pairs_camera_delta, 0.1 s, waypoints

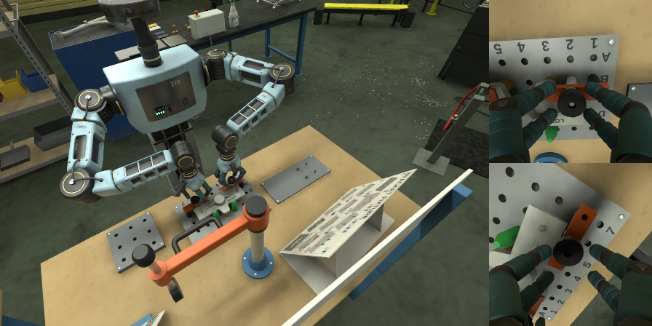R -178 121 925, 5 66 75, -89 -31 34, 42, tips 19 -29 131, 19 29 131, -19 30 131, -19 -29 131. L -53 64 967, 5 67 74, 87 -39 30, 32, tips 19 24 131, 19 -25 131, -19 -24 131, -19 24 131. Base. Camera 862, -5 -67 -74

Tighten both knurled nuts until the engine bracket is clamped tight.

R: position x=-1 y=+0 z=+1 grip=+1 thumb thumb_x=+0 thumb_y=-1 thumb_z=+0 index index_x=+0 index_y=+0 index_z=+0 middle middle_x=+0 middle_y=+0 middle_z=+0 ring ring_x=+0 ring_y=+0 ring_z=+0 | L: position x=+0 y=+0 z=+0 rotation rx=+0.1 ry=+0.3 rz=+0.3 grip=-20 thumb thumb_x=+0 thumb_y=-12 thumb_z=+0 index index_x=+0 index_y=+11 index_z=+0 middle middle_x=+0 middle_y=+11 middle_z=+0 ring ring_x=+0 ring_y=-12 ring_z=+0 | base forward=+1 left=-1 turn_left=+0.0
